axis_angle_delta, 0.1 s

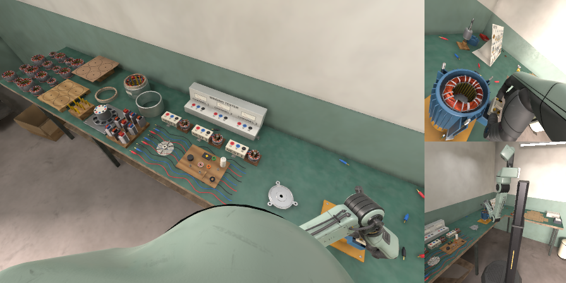R 374 -452 163, -1 -3 -100, -19 -98 3, 22, tips 22 28 129, 23 83 130, 8 54 75, -14 52 67. Base. Head 19 54. Camera 99 24 923, 55 19 -81, 33 -94 0

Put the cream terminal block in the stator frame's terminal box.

position: 0.1 0.0 -0.1; rotation: 0.44 0.90 0.00 0.7; gripper: 0.7; thumb: 0.0 0.5 -0.2; index: 0.1 -0.8 -0.2; middle: 0.0 -0.1 0.1; ring: 0.0 0.0 0.0
base: 0.0 0.0 0.0
head: -0.2 0.0
